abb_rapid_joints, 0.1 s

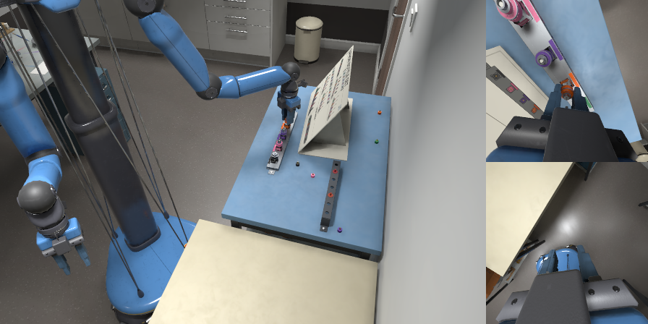R joints 11 -10 129 0 -105 0, 398 -280 228, 24 -5 -97, -20 -98 0, 40. L joints 70 18 74 0 -92 -169, 240 655 108, 0 0 -100, -99 15 0, 24. Torso joints 823. Base. Camera 1067 -228 1067, -56 43 -71, 64 77 -4
T_ROB_R: MoveAbsJ [11.3,-9.9,128.9,-0.1,-104.7,0.2], vmax, fine, tool0;
T_ROB_R: g_MoveTo 40.1;
T_ROB_L: MoveAbsJ [69.9,18.2,74.3,-0.2,-92.4,-168.6], vmax, fine, tool0;
T_ROB_L: g_MoveTo 23.8;
Set_torso [822.6];
Set_base [0.0,0.0,0.0];

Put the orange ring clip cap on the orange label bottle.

T_ROB_R: MoveAbsJ [11.3,-9.9,128.9,-0.2,-104.8,0.2], vmax, fine, tool0;
T_ROB_L: MoveAbsJ [69.9,18.3,74.2,-0.2,-92.5,-168.6], vmax, fine, tool0;
T_ROB_L: g_MoveTo 33.8;
Set_base [0.1,0.0,0.0];
